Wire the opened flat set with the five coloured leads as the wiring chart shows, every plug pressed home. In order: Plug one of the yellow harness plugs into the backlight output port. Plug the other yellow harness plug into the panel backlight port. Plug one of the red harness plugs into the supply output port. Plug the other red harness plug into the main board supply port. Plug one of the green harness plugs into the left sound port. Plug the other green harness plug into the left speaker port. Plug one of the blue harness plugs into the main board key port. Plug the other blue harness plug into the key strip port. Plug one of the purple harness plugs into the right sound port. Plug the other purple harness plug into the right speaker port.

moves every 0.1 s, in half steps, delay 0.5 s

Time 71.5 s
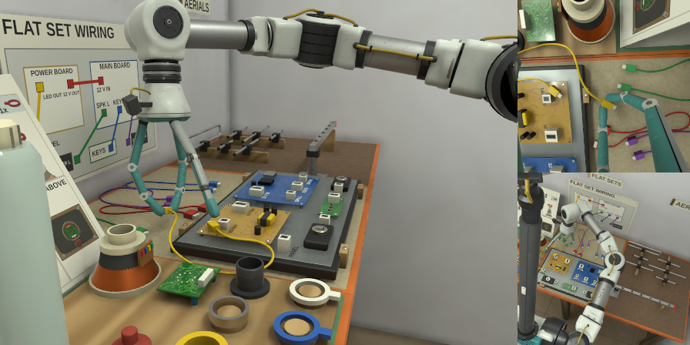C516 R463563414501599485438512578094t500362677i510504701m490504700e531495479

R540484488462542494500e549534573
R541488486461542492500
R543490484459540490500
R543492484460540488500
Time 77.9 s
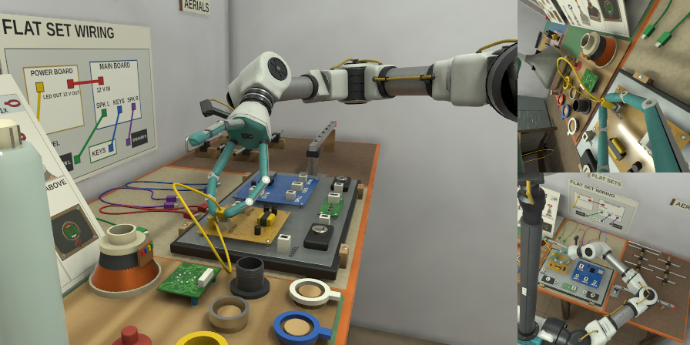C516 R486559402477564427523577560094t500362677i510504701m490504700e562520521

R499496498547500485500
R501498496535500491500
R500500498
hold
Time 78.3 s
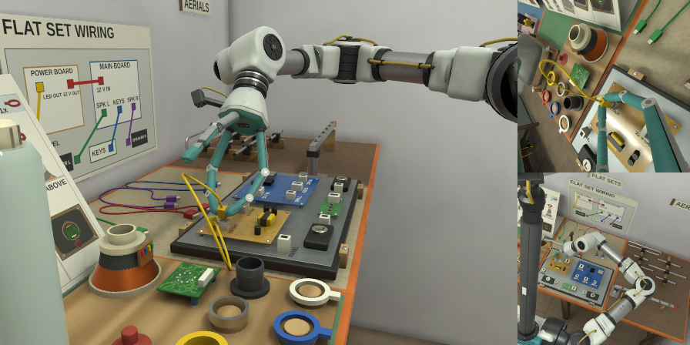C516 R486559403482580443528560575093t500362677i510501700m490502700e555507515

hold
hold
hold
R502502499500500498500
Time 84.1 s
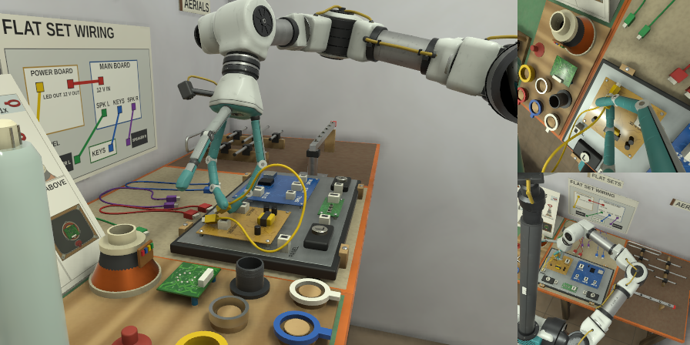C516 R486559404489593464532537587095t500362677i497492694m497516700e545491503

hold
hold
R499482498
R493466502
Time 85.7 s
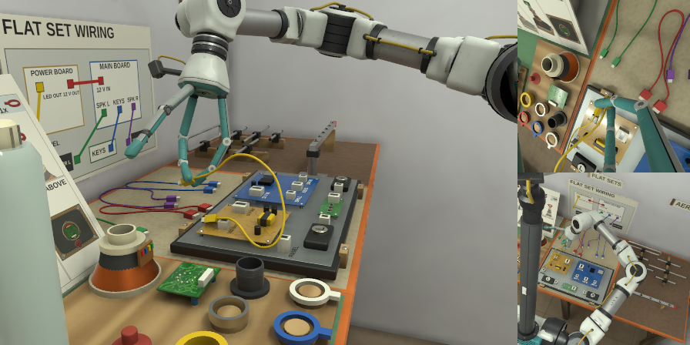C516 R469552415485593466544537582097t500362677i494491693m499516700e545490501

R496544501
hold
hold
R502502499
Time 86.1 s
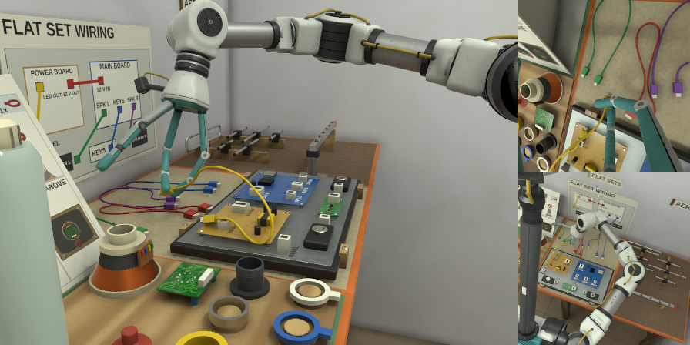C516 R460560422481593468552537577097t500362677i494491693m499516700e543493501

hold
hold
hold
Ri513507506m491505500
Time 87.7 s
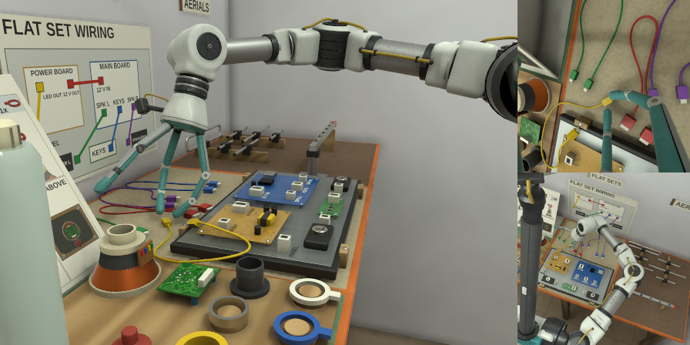C516 R459568423480593469554537575105t500362677i517508700m486514700e543498501

hold
R501488496504488501500
R500478494510476501500
R498476491518460503500
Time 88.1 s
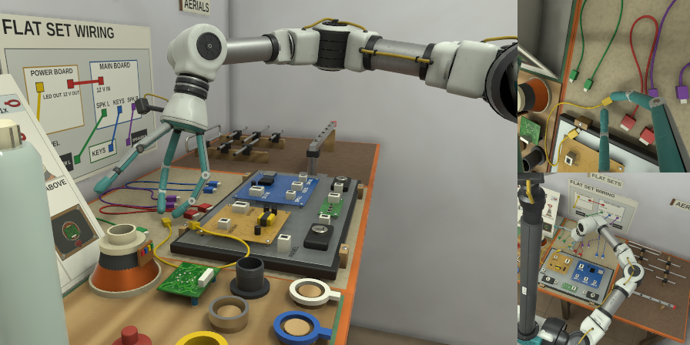C516 R459568423480593469554537575105t500362677i517510700m484511700e543498501

R499480489524446504500
R499488487526436503500
R499492487527432501500
R498496485525430500500
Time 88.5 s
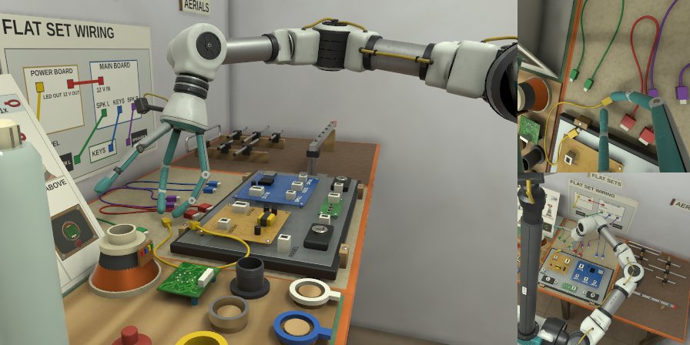C516 R459568423480593469552537577106t500362677i517510700m483510700e543498501

R498498485525428498500
R499498487523428498500
R499500487522428495500
R500500485520428495500e470496432
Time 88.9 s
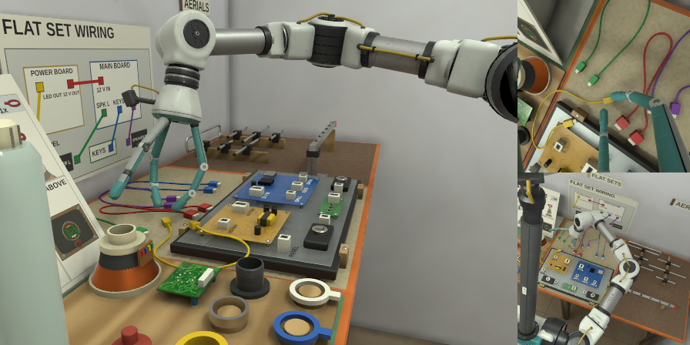C516 R459565422487596475527527592106t500362677i517510700m483510700e539495496

R500502485517432492500
R499500487512450493500
R502500492507470496500
hold
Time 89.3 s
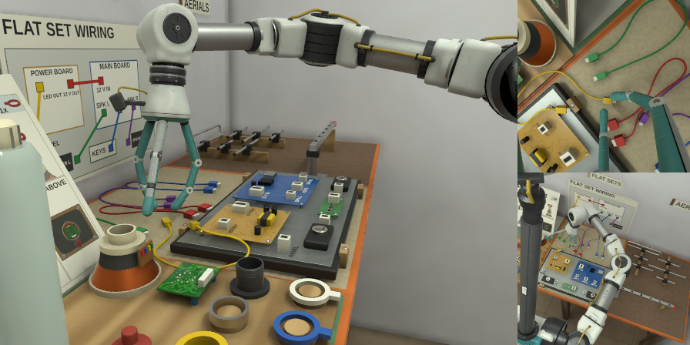C516 R459565421496599485489515598106t500362677i517510700m483510700e534495487

hold
R500496498
hold
hold
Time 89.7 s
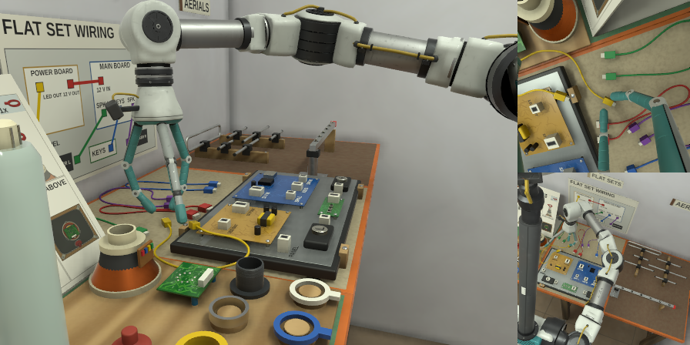C516 R459566419503600493457508590106t500362677i517510700m483510700e530494477

R509512498503500503500
R513526497507498506500
R513534497
R509532498
R505524497
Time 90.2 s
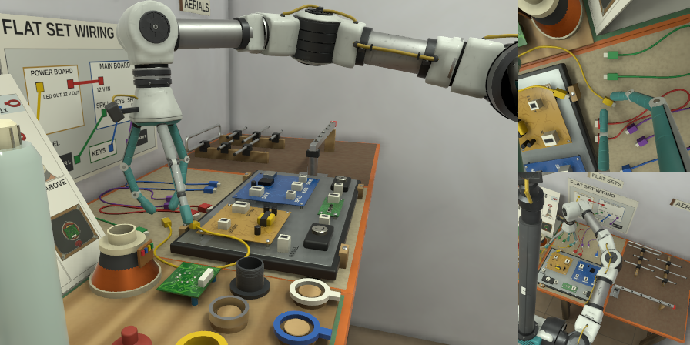C516 R459566419504600494454507589106t500362677i517510700m483510700e530494476

R502516499
hold
R502502499
hold
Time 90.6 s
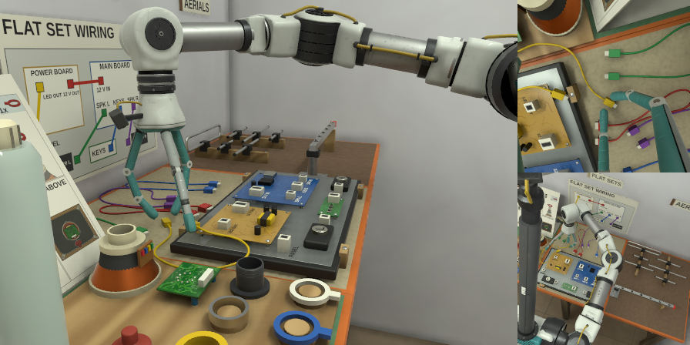C516 R460569419502600496453504588106t500362677i517510700m483510700e530494477

hold
hold
hold
hold
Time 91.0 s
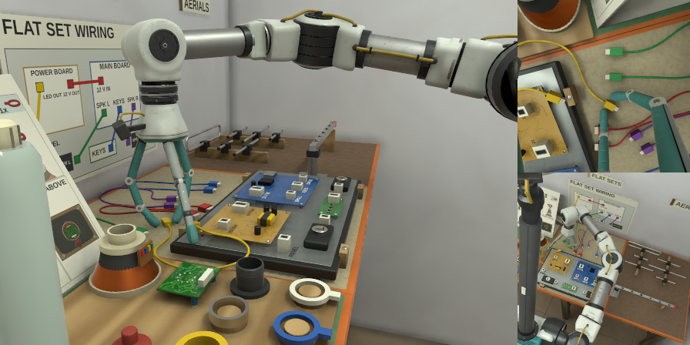C516 R460572419501600497453503588106t500362677i517510700m483510700e530495477

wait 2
Ri491495500m509495500
hold
Ri492496499
Ri493497499m506497499
Ri490496498m510495497
Ri487495497m513494496
Ri484496495m516495494
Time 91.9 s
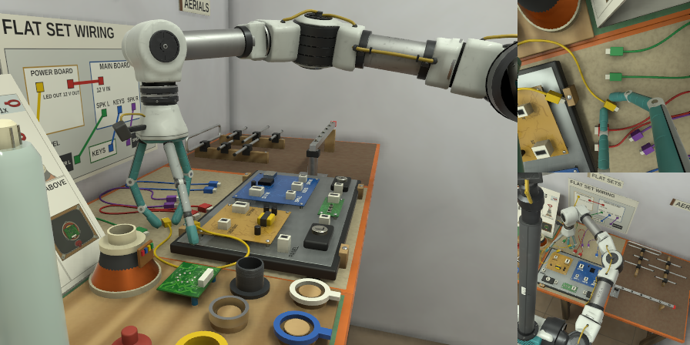C516 R460573419501600497453503588098t500362677i513507700m488507700e530496477

Ri483497494m518497494
Ri483500494m519500494
hold
hold
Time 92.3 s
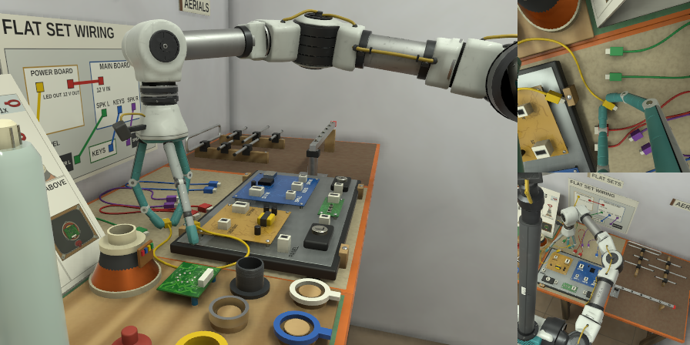C516 R460573419501600497453503588094t500362677i511504701m489504701e530496477

R502476499498502501500
R504456499493506502500
R508436500480516505500
R515432500467526506500
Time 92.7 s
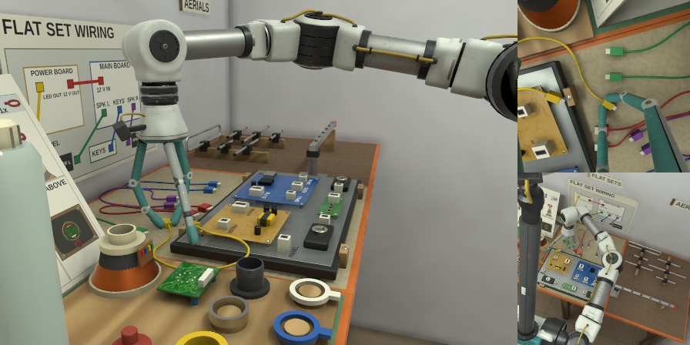C516 R460573419501600497453503588094t500362677i510504701m490504700e530496477

R521436497457532507500
R528444495452534508500
R536454489451536506500
R541462486450536504500e559538598
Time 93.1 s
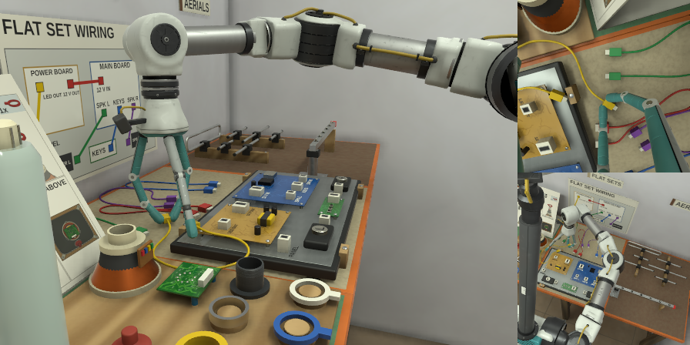C516 R461569419500600495455505589094t500362677i511505701m490504700e530495478

R544472482448534501500
R544478480449532499500
R547486479447532497500
R549490480445530496500
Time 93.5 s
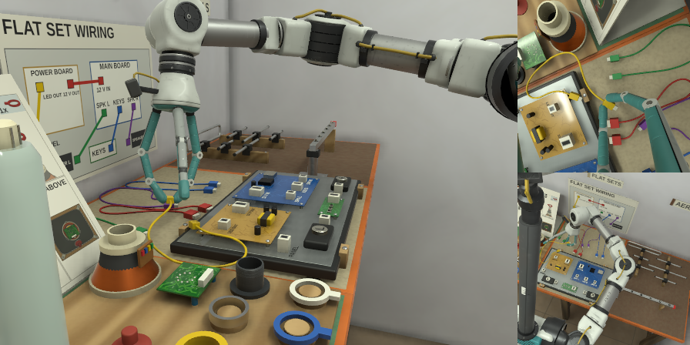C516 R463560418493596474469523592094t500362677i511505701m490504700e536495491

R549494478446530494500
R552496476444526492500
R552498474445524490500
R555500473445522490500
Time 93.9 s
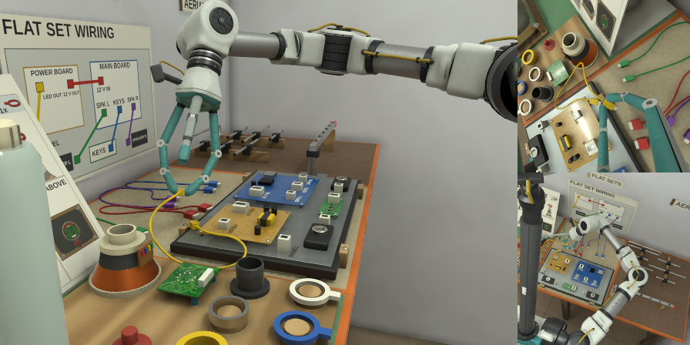C516 R469555414485586451486548587094t500362677i511505701m490504700e546501506

R555510471447520488500
R553518470451518489500
R539516477465512493500
hold
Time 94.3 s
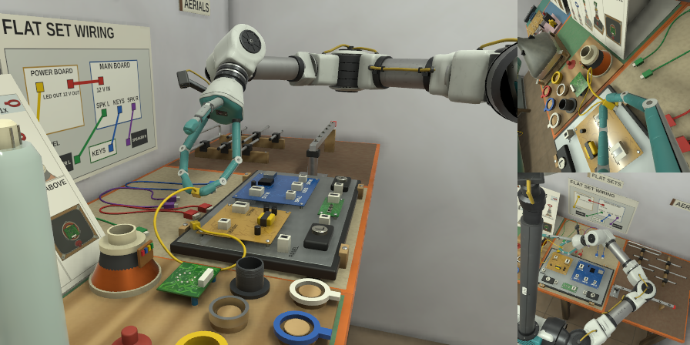C516 R476553409478569431501571570094t500362677i511505701m490504700e557512517

R510502492
R503500495496500499500
hold
hold
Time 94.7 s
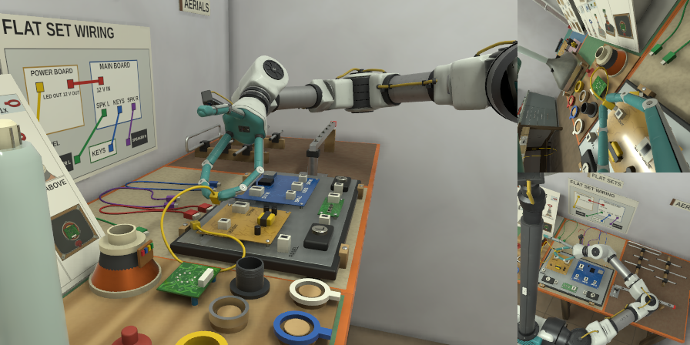C516 R484553404473549417512587547094t500362677i511505701m490504700e567526524

hold
hold
R500510500501500502500
R500518502503500505500
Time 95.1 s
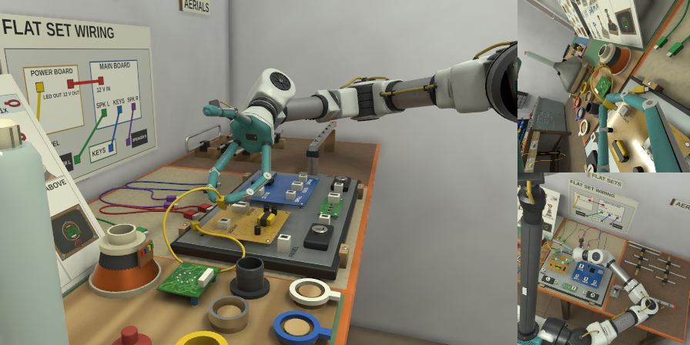C516 R486554403472544415514590542094t500362677i511505701m490504700e571531525

R500522502
R500516498e506508501
R501510494e502504499
Re500502498
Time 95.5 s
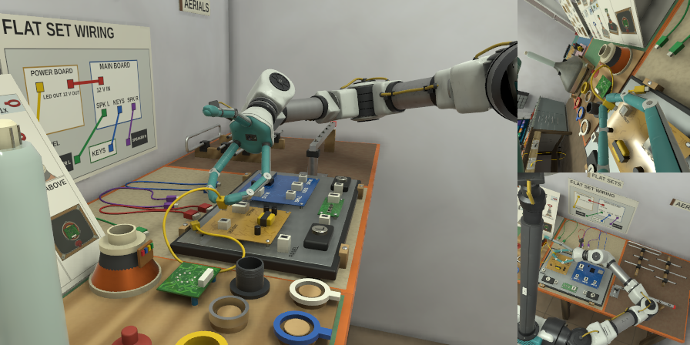C516 R486554403473544414514590541094t500362677i511505701m490504700e571532525

R501502494
R501502494
R501504496
R501506496
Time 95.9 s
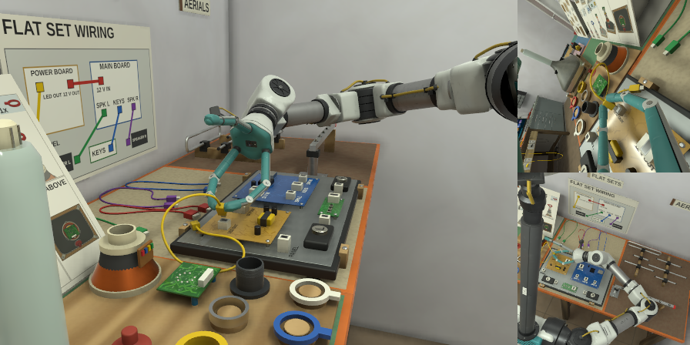C516 R486557403472544415512590542094t500362677i511505701m490504700e572533525

hold
hold
hold
hold
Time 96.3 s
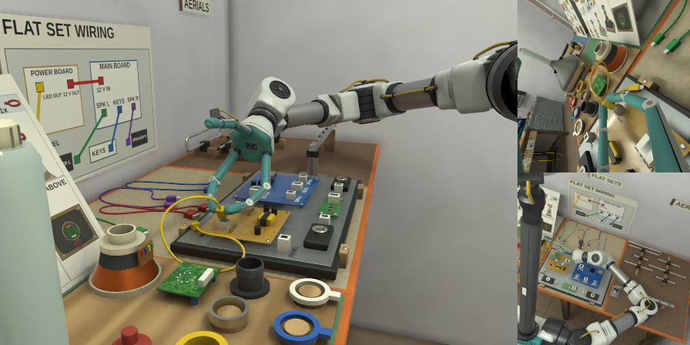C516 R486558403472544415512590542094t500362677i511505701m490504700e572533524

R502502500495498503500
R503502503491498504500
R505504505488500505500
R503502505486500505500
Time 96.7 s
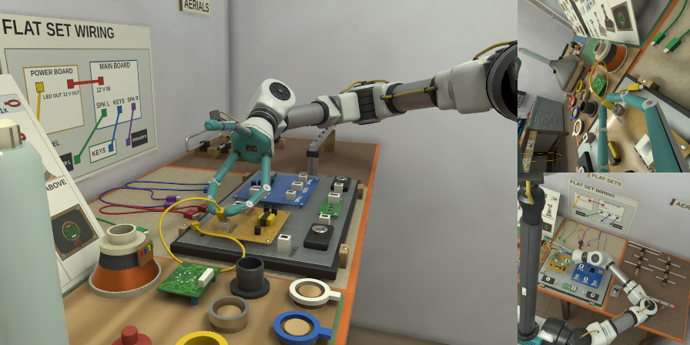C516 R486559402472544415512590542094t500362677i511504701m490504700e572534524

R503502503
R502502500
hold
hold
hold
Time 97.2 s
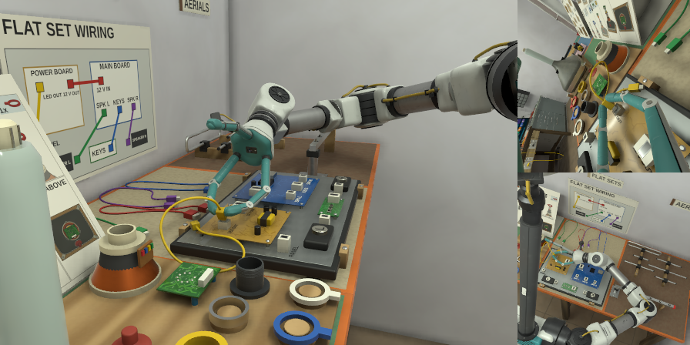C516 R486559403472540413510591539094t500362677i511504701m490503700e573537524

hold
R510504494
R512494495503500495500
R511488490512500493500
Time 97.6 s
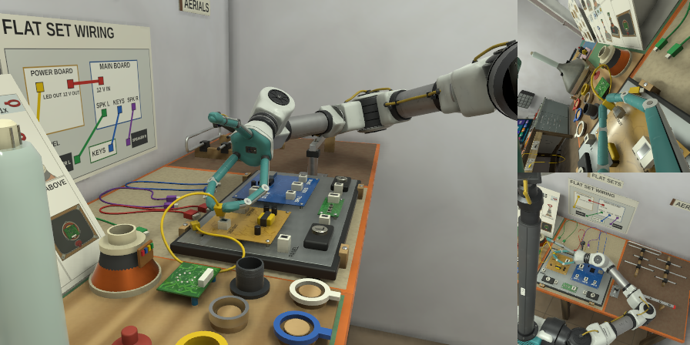C516 R485557403470536412507593536094t500362677i511505701m490504700e575540524

R504480491518500492500
R500472492518500494500
hold
hold
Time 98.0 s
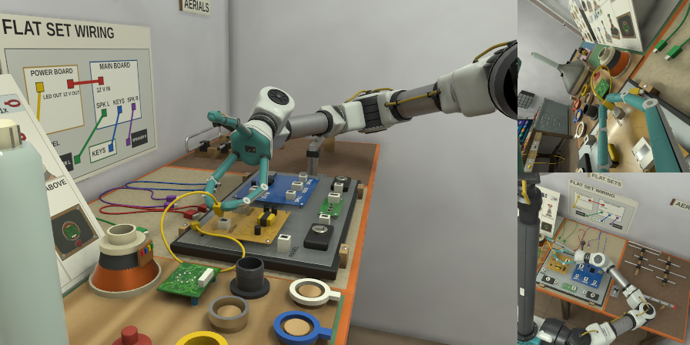C516 R485557403470536412507593535094t500362677i511505701m490504700e575540524

hold
hold
hold
R501500496e500490502
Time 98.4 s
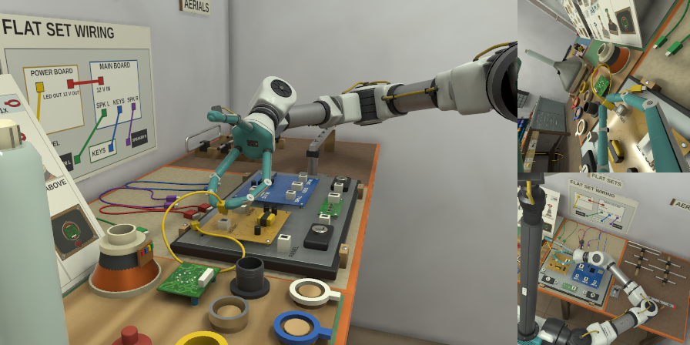C516 R486556403471543414511590542094t500362677i511505701m490504700e572533525

Re499474506
Re498460508
Re498454508
Re499456506
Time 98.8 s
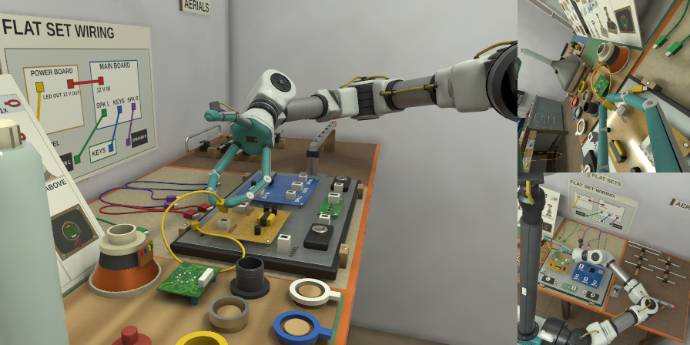C516 R486555403472545415512589544094t500362677i511505701m490504700e571531525

hold
hold
hold
hold
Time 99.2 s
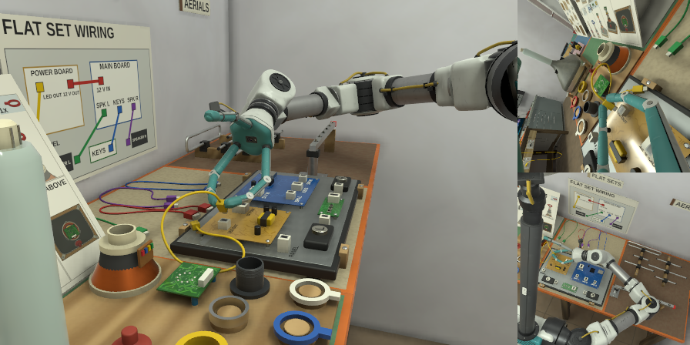C516 R486555402472545415512589544094t500362677i511505701m490504700e571527525

R500498498
hold
hold
R501506504493498511500
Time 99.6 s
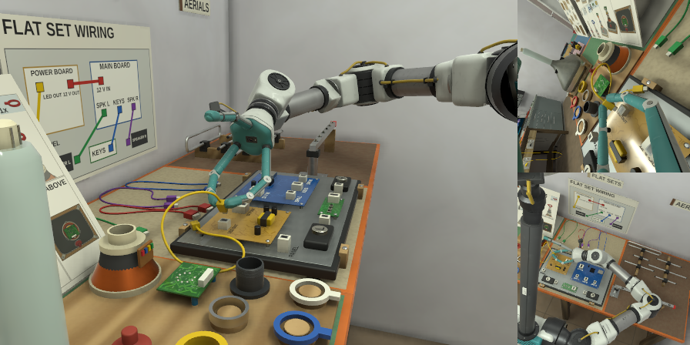C516 R486555402472545415512589544094t500362677i511505701m490504700e570521526

R502512509487496517500
R502516509487496517500
R501514504
R501508496
R502506492
hold
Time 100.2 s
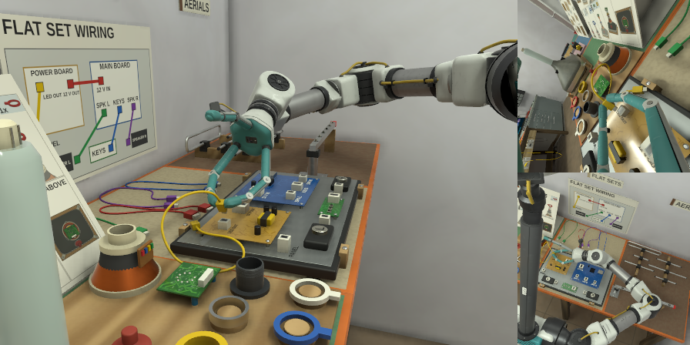C516 R486556403472543415510590543094t500362677i511505701m490504700e571521526

R501504494
R501504496
R501506496
hold
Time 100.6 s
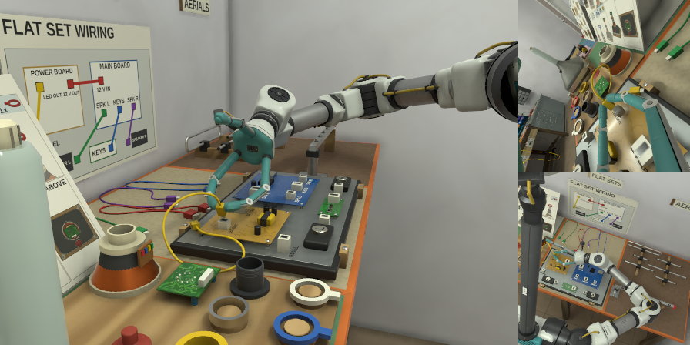C516 R486557404470538412504592538094t500362677i511505701m490504700e574530527

R502504499
hold
hold
R502500499500500500500
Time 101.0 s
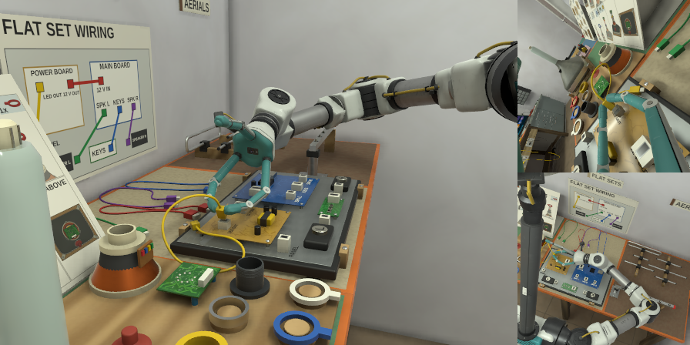C516 R486558403470538412503592538094t500362677i511505701m490504700e574531526

hold
hold
R500496498514500495500
R501492496529500491500
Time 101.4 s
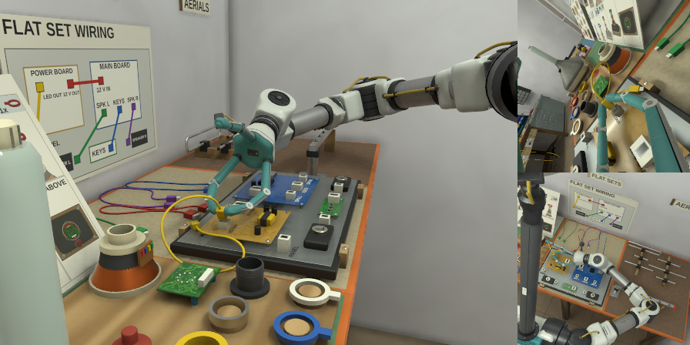C516 R486559403470537412503592538094t500362677i511505701m490502700e574531526

R501488496543500486500
R501488496550500484500e444358477
R499490496550500484500e443356465
R499492496552500484500e442362452
R499492496552500484500e441370439
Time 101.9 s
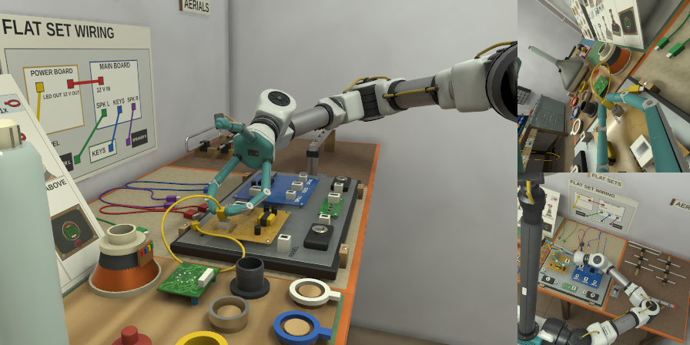C516 R486559403470538412504592539093t500362677i511504701m491502700e574530526

R499492496552500482500
R499492496552500482500
R498494493552500484500
R499494489552500484500
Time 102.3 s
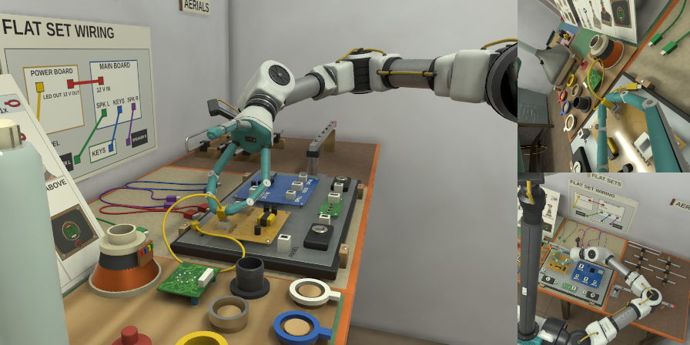C516 R486559403474559423510580559093t500362677i511504701m491502700e565510523

R499496489552500484500
R499498489552502484500
R499500489549502486500
R500500492536500489500
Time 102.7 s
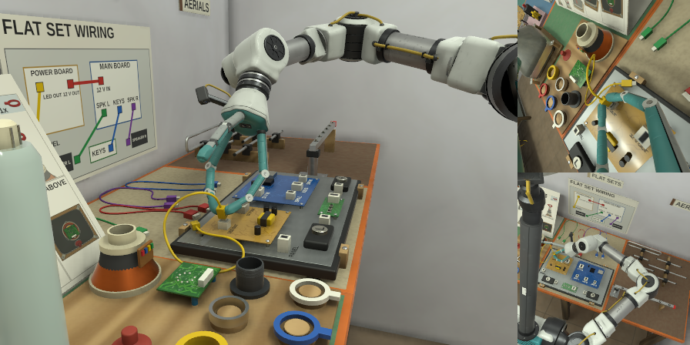C516 R486559404481579442516561578093t500362677i511504701m492501699e556490514

R501502494
hold
R502504499
Re500498498
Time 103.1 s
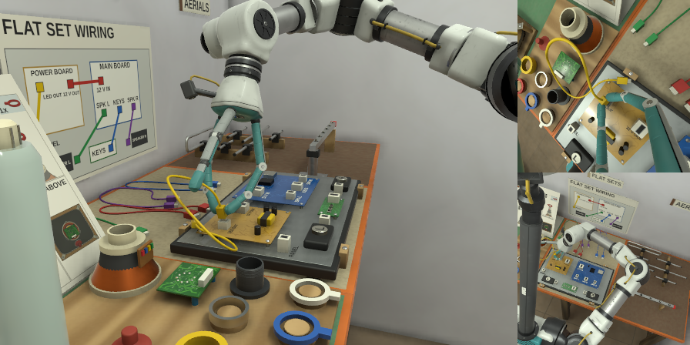C516 R486559404488593466520536591093t500362677i511505701m492500699e548476499

hold
hold
hold
hold
